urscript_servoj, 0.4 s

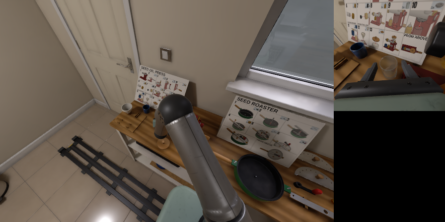R joints -58 55 -2 108 -147 44 -10, 471 493 874, 75 43 -50, 50 -87 1, 69. Torso joints 580. Base. Head 29 49. Camera 0 188 1588, 57 32 -75, 49 -87 0
servoj([-1.0163, 0.9587, -0.0376, 1.8786, -2.5595, 0.7699, -0.1675])
rq_move(96)
set_torso([0.580])
set_base([0.000, 0.000, 0.0000])
set_head([0.5130, 0.8556])

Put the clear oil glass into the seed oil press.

servoj([-1.0117, 0.9582, -0.0340, 1.8796, -2.5660, 0.7715, -0.1598])
rq_move(171)
